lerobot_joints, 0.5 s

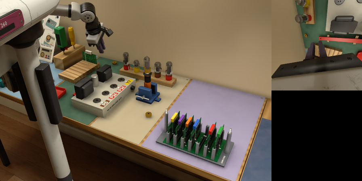R joints -53 109 94 117 95 67 24, 756 -53 170, 38 -4 -92, -92 3 -38, 15. Torso joints 645. Base. Camera -398 -576 751, 80 25 -55, 27 -96 -4
{"j1.pos": -53.0, "j2.pos": 108.6, "j3.pos": 93.6, "j4.pos": 116.9, "j5.pos": 95.0, "j6.pos": 67.0, "j7.pos": 24.1, "grip.pos": 13, "t1.pos": 645.1, "forward.pos": 0.0, "left.pos": 0.0, "turn_left.pos": 0.0}

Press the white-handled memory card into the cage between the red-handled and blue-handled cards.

{"j1.pos": -44.2, "j2.pos": 103.5, "j3.pos": 98.3, "j4.pos": 79.6, "j5.pos": 78.1, "j6.pos": 82.1, "j7.pos": 70.8, "grip.pos": 13, "t1.pos": 645.1, "forward.pos": 0.0, "left.pos": 0.0, "turn_left.pos": 0.0}
